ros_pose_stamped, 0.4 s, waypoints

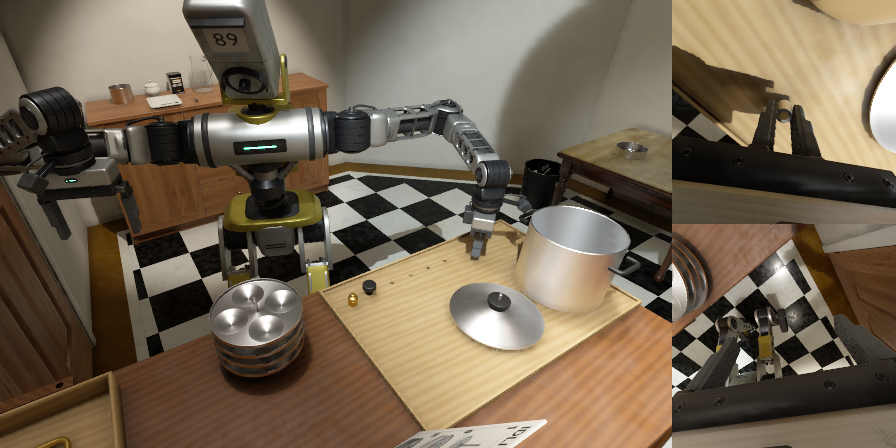R 340 -280 258, 0 0 -100, 0 -100 0, 110. L 233 510 39, 0 0 -100, 88 -48 0, 17. Base. Camera 968 60 638, -83 11 -55, 14 99 -2
right_pose: {position: {x: 0.3399, y: -0.2803, z: 0.2583}, orientation: {x: -1.000, y: 0.000, z: 0.000, w: 0.000}}
right_gripper: {position: 0.1100}
left_pose: {position: {x: 0.2334, y: 0.5097, z: 0.0387}, orientation: {x: -0.861, y: -0.509, z: -0.002, w: 0.001}}
left_gripper: {position: 0.0168}
base: {forward: 0.0000, left: 0.0000, turn_left: 0.000}

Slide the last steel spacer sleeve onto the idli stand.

left_pose: {position: {x: 0.2857, y: 0.3746, z: 0.0932}, orientation: {x: -0.861, y: -0.509, z: -0.002, w: 0.000}}
left_gripper: {position: 0.0000}
base: {forward: -0.0001, left: 0.0000, turn_left: 0.000}
